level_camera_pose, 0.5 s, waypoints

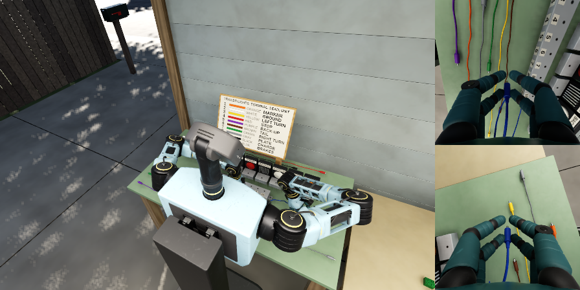R 328 1019 604, 39 89 -25, -67 9 -73, 4, tips 19 -10 131, 19 10 131, -19 12 132, -19 -11 132. L 19 1010 766, 5 99 10, 32 -11 94, 4, tips 19 10 131, 19 -10 131, -19 -12 132, -19 11 131. Base. Camera 1154, -6 66 75, 100 9 0
R582755401539589475433509427004t500500500i500500500m500500500r500500500 L505752441505599510532489594004t500500500i500500500m500500500r500500500 B500500500

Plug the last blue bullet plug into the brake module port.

R576753402520597489427507432004i500500499m500480490r500520490 L518751446530595505502494600004t500501500m500521490r500481491
